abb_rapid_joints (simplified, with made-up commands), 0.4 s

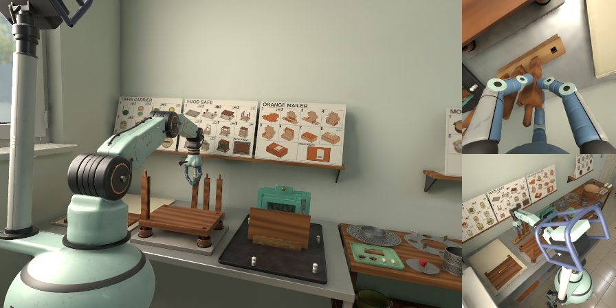R joints -2 58 42 0 75 -34, 681 20 179, 0 0 -100, 82 58 0, 14, tips 0 -20 146, 3 2 144, -18 12 146. Torso joints 307. Base. Camera -630 -510 533, 96 24 -14, 25 -97 5
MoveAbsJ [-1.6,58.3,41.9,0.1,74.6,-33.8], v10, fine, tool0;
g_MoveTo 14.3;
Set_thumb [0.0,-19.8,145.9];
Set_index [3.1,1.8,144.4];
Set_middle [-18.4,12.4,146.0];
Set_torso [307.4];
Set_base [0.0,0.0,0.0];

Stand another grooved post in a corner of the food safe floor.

MoveAbsJ [-1.6,57.9,41.5,0.1,75.4,-33.8], v20, fine, tool0;
g_MoveTo 0.0;
Set_thumb [0.0,-8.0,140.9];
Set_index [-6.1,-3.6,138.2];
Set_middle [-4.7,2.3,139.0];
Set_base [-0.1,0.0,0.0];
